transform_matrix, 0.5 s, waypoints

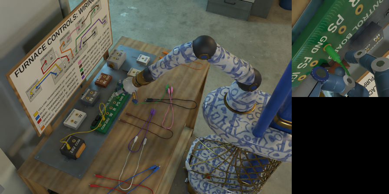R 666 189 904, 68 15 -72, 69 20 69, 26, tips 0 28 102, 15 8 147, -15 8 146. Base. Camera 127 1029 2071, 26 -58 -77, -91 -41 1
matrix: -0.242 0.694 0.678 0.666 0.970 0.196 0.146 0.189 -0.032 0.692 -0.721 0.904; gripper: 0.026; thumb: 0.000 0.028 0.102; index: 0.015 0.008 0.147; middle: -0.015 0.008 0.146
base: 0.000 0.000 0.000

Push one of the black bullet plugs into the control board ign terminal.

matrix: -0.235 0.704 0.670 0.640 0.972 0.188 0.143 0.178 -0.025 0.685 -0.729 0.926; gripper: 0.023; index: 0.014 0.007 0.147; middle: -0.014 0.008 0.147
